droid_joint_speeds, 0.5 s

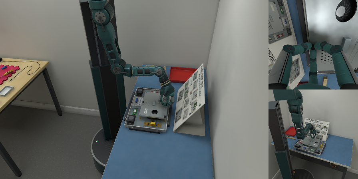R joints -63 4 90 -26 -62 -137, 286 317 71, 0 0 -100, -90 -45 0, 9, tips 0 -14 152, 10 6 151, -11 7 152. Torso joints 825. Base. Camera 1258 -176 1043, -76 21 -62, 30 95 -5

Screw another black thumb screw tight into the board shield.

[-0.10, 0.43, -0.60, -0.34, -1.21, 1.94, 1.00, 0.000, 0.001, 0.000, 0.000, 0.000, 0.000, -0.001, 0.001, 0.000, 0.000, 0.000, 0.000, 0.000]
